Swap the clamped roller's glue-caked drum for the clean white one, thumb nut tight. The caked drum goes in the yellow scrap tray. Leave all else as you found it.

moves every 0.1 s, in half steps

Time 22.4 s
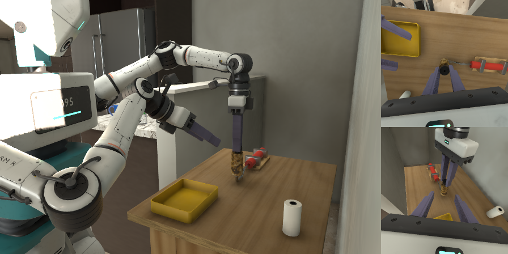C513 R514559446569558544555500416064e451557353 L536572460500600500519500598029e479495508

L502500498500392498500e500500500
L504500498500392500500e498500500
L504500498500392500500e498500500
L504500498500392498500e498500502
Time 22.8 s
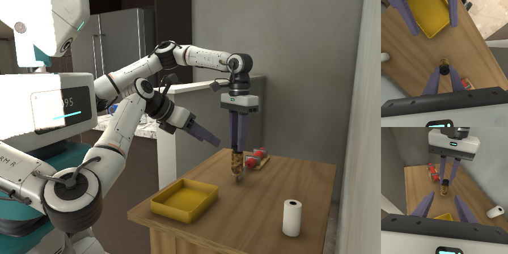C513 R514559446568558544555500416064e451557353 L536572460499600500442500581029e479495508

L502500500500392498500e500500502
L502500500500392498500e500498500
L502500500500392500500e500500500
L502500500500392500500e500502502
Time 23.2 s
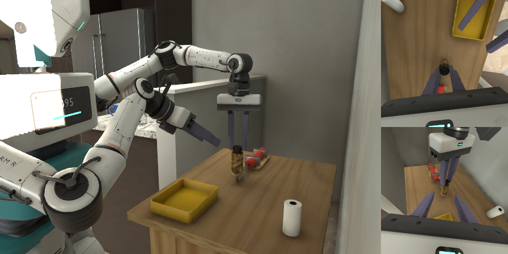C513 R514559446568558544555500416064e451557353 L536572460500600500401500514029e479495508

L502500500502390500500e500502500
L502500500502396500510e500500498
L500500500500426500509
L500500500500458500500
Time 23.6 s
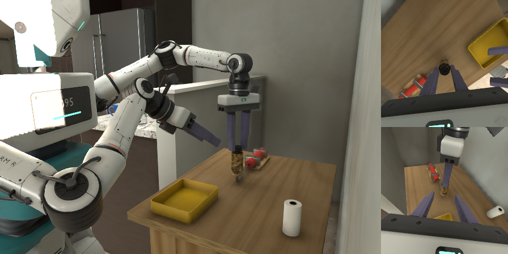C513 R514559446568558544555500416064e451557353 L536571460500600500411500454037e479495508

L500500500502482500500
hold
L500500500500500500500e502506504
hold
